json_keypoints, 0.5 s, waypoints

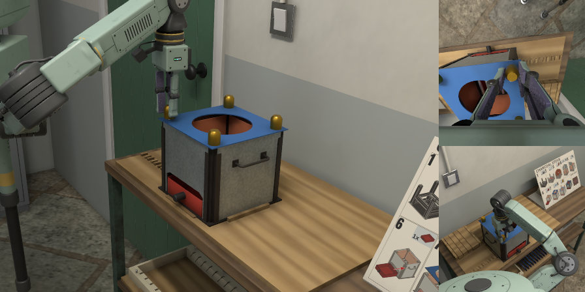R 591 -55 227, 0 0 -100, -49 87 0, 25. Base. Camera 691 -1162 600, 1 92 -39, 100 0 4
{"arm": {"points": [590.6, -55.6, 346.8, 601.8, -75.1, 226.8, 579.6, -35.9, 226.8]}, "base": [0.0, 0.0, 0.000]}

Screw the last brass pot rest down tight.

{"arm": {"points": [590.3, -55.2, 346.7, 584.9, -63.7, 226.7, 595.9, -47.0, 226.7]}, "base": [0.1, -0.1, 0.000]}
